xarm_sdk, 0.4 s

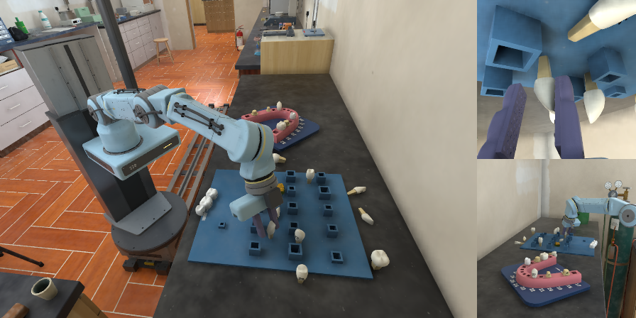R 855 -71 48, 40 -14 -91, 33 94 0, 27. Camera 1017 -368 491, -51 61 -61, 79 61 -6
arm.set_servo_cartesian([854.6, -70.5, 47.7, -179.8, 24.9, 160.8])
arm.set_gripper_position(322)

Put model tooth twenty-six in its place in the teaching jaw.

arm.set_servo_cartesian([854.7, -70.5, 47.6, -179.8, 25.0, 160.7])
arm.set_gripper_position(3)
